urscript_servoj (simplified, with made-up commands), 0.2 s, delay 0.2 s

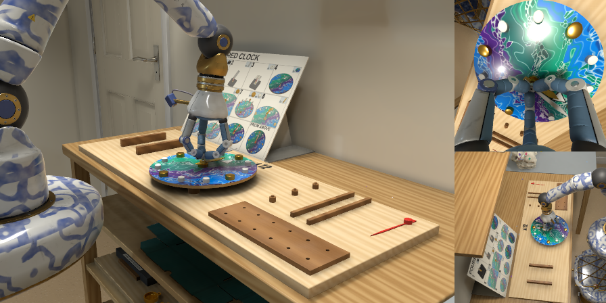R joints -15 28 -16 107 10 55 -10, 466 22 66, -15 1 -99, 99 6 -15, 8, tips 0 -10 132, 12 7 131, -12 6 132. Torso joints 491. Base. Camera -52 -783 355, 57 78 -28, 81 -59 -1
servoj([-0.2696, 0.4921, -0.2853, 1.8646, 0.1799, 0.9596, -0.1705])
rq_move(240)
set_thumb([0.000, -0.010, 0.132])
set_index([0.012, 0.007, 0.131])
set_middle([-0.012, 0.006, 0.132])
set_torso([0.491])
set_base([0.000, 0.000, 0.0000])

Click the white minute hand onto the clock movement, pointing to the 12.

servoj([-0.2623, 0.4930, -0.2859, 1.8692, 0.1804, 0.9548, -0.1787])
rq_move(255)
set_thumb([0.000, -0.004, 0.129])
set_index([-0.005, 0.003, 0.119])
set_middle([0.003, 0.001, 0.122])
set_base([0.000, 0.000, 0.0003])
